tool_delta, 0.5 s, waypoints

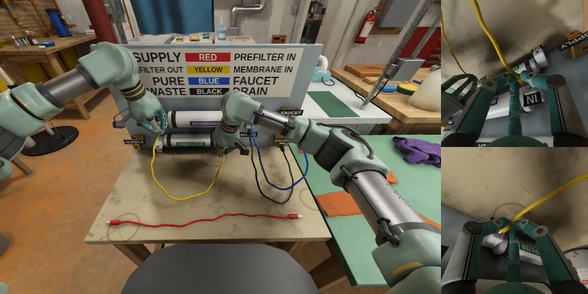R 2 449 478, -18 96 23, -97 -13 -19, 4, tips 0 -21 145, 4 1 146, -5 2 147. L -208 342 473, 16 96 21, -99 15 8, 4, tips 0 20 145, 4 -1 146, -5 -3 147. Base. Head 0 41. Camera 527, 0 66 75, 100 0 0

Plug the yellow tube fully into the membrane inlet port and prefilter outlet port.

R486496502500500500547t500537474i458477447m544476444 L486502503500500500545t500465476i459522450m543525447 B500500500 E500500
